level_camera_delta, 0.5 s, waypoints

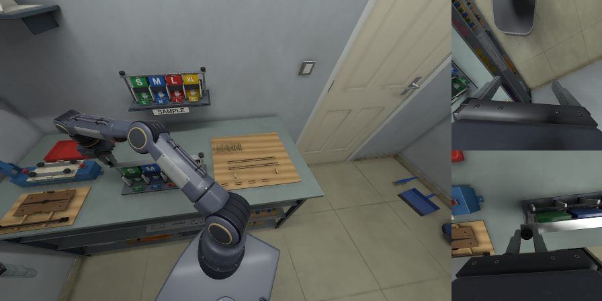R -528 554 414, 1 100 -1, 99 -1 11, 24. L -468 436 -40, 0 100 0, -45 0 -89, 110. Base. Head -63 49. Camera 737, 0 75 66, 100 0 0

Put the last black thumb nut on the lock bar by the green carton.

R499503500500523500494 L500500501 B500500500 E501500
